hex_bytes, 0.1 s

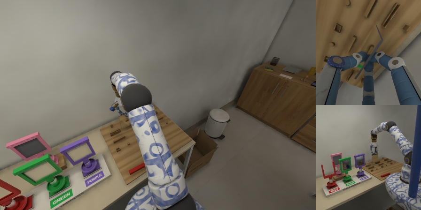R -202 594 613, 1 100 -1, -59 1 81, 1, tips 0 -11 146, 6 4 146, -5 4 146. Base. Camera 1618, 0 65 76, 100 0 0

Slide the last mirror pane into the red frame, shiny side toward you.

8227F4802800800800FFF800800800800800800800800800800800800
